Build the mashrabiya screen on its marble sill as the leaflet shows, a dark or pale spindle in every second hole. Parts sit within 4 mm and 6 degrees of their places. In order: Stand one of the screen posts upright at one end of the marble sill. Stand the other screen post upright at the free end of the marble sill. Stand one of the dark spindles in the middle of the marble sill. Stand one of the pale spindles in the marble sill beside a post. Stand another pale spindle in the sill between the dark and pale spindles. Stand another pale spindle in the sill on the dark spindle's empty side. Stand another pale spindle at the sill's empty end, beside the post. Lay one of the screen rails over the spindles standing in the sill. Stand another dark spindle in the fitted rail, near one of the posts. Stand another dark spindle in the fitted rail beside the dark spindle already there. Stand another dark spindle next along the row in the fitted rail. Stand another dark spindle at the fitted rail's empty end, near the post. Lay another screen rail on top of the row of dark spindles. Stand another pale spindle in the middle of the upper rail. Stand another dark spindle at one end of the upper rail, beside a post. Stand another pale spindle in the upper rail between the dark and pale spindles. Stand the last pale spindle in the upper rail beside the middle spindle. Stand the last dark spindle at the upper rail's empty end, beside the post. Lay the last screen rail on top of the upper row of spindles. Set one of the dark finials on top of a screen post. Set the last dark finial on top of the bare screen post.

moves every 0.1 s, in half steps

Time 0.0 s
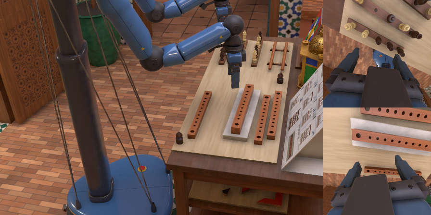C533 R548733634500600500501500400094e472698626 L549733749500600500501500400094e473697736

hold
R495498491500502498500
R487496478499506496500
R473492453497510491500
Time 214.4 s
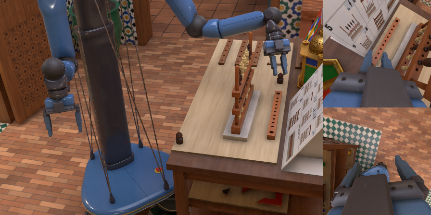C533 R393737571504596471401500487094e381716659 L593730633504575434400500493027e518703700

hold
hold
hold
hold
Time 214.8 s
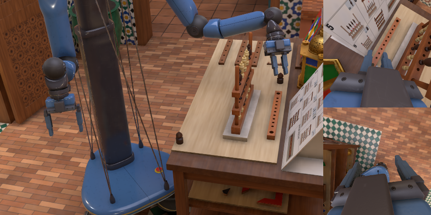C533 R393737571504596471401500487094e382716659 L594730634504575434400500493027e518702700

L497510495500506500519
L494526489500514500500
L491542480500522500500
L488552476498530500500
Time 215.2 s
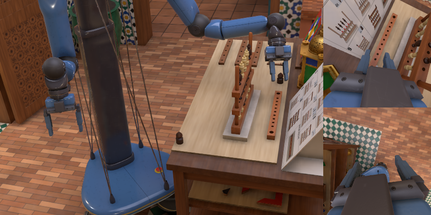C533 R393737571504596471401500487094e381716659 L592737630496575434400500506045e520701699

L484556475498532500500
L484554475500532500500
L489544482500526500500
L494528489500516500500
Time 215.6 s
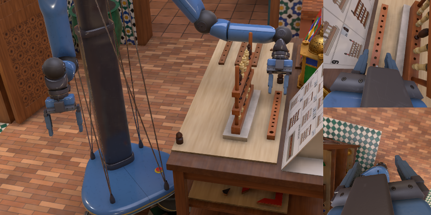C533 R393737571504596471401500487094e381716659 L589748626481574435404500527046e527696695

L495514493500508498500
hold
L500500502500500500500
hold
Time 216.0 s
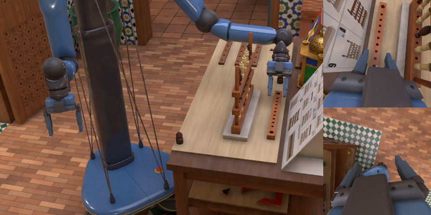C533 R393737571504596471401500487094e381716659 L589749625480574436404500530046e528694694

hold
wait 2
L497510491
L495520483
L492530474
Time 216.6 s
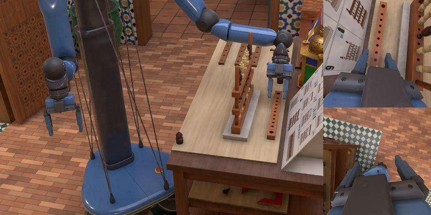C533 R393737571504596471401500487094e381716659 L588751623480574436404500530046e528694693

L493534470
L494530473
L495522479
L496512489
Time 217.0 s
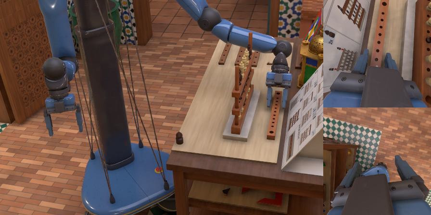C533 R393737571504596471401500487094e381716659 L587758618480574436404500530046e530691689

hold
L500500502
L500500502500500500460
L500500500500500500460
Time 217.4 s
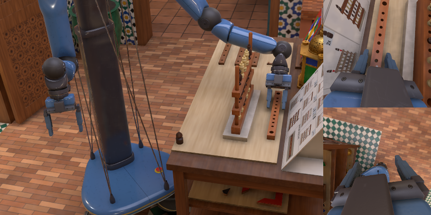C533 R393737571504596471401500487094e381716659 L587758617480574436404500530046e530691689

L500500500500500500460
L500498500500500500460
L500498500500500500471
hold
hold
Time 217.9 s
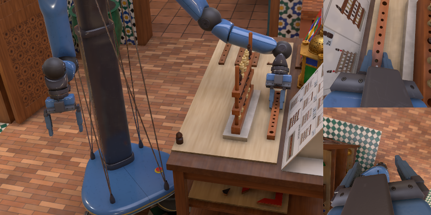C533 R393737571504596471401500487094e381716659 L587758617480574436404500530028e530690689

hold
L500484500
L500464500
L499436496
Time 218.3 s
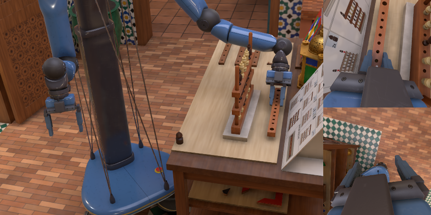C533 R393737571504596471401500487094e381716659 L587753617481574436404500529028e529692690

L498412486500502500500
L495404471500506500500
L495406457500506502500
L494410448500508502500
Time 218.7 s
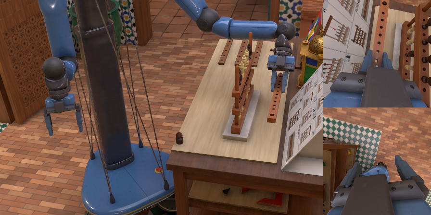C533 R393737571504596471401500487094e381716659 L586733610478575437406500533028e529691687

L495412442500508500500
L495414441500508500500
L493414440498510500500
L493412442498508500500
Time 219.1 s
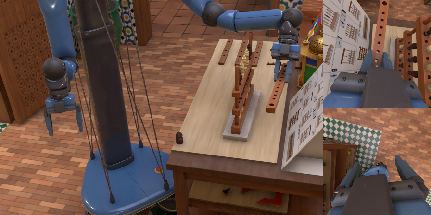C533 R393737571504596471401500487094e381716659 L585714597474575439408500539028e534681678

L495412442500508500500
L495416442500508500500
L494422446498508500500
L494440461
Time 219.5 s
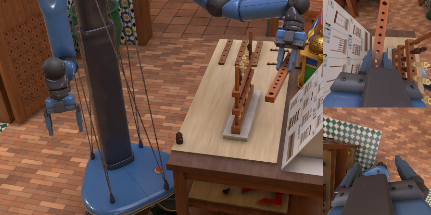C533 R393737571504596471401500487094e381716659 L584696584471574440410500544028e538667669

L498460475500504500500
L500482490
L500494498
L500500502
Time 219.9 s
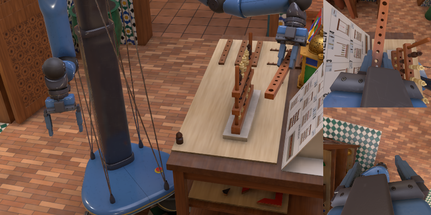C533 R393737571504596471401500487094e381716659 L583693582470575441411500546028e539662666

hold
hold
B494495505
B485487514
B475479522
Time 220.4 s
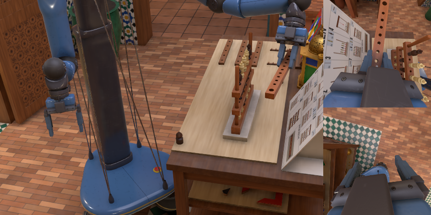C533 R393737571504596471401500485094e379716660 L584694586470575440410499544028e536662669

B468473528
B465470530
B466471530
B471476525
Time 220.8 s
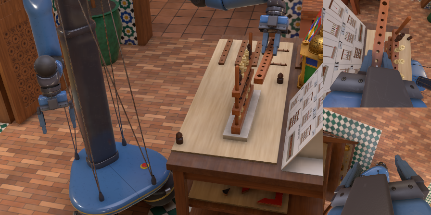C533 R385736577507596471403500477094e365716663 L573692608477575438407501536028e521662686

B479483519
L511510494500500502500 B490492510
L511508496
hold
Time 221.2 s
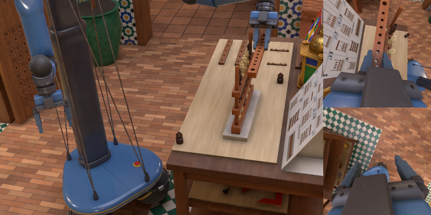C533 R383737578508596472404500473094e359716664 L570692616479574437405500532028e515662693

hold
hold
hold
hold
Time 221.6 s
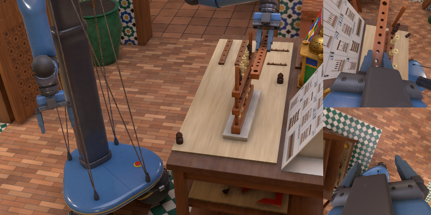C533 R384737578508596472404500473094e360716663 L571693616478574437405500532028e515662693

hold
hold
hold
L500498500
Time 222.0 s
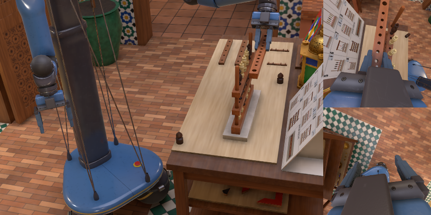C533 R384737578508596472404500473094e360716664 L571693616478574437405500532028e515662693

L493484505
L482468511
L462458520
L445458528
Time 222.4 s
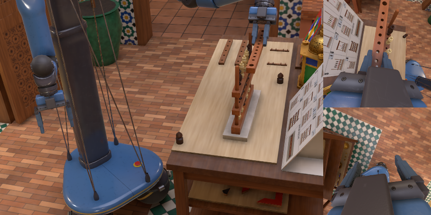C533 R384737578508596472404500473094e360716664 L567687618479574437405500532028e513667694

L446476524
L459494516
L479500507
L494500501
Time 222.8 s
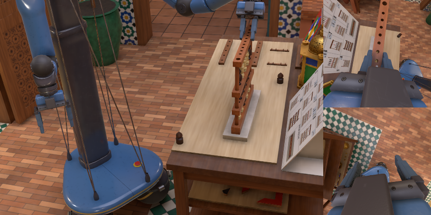C533 R384737578508596472404500473094e360716664 L558684622479574437405500532028e508675696

hold
hold
L498504500
L496510499
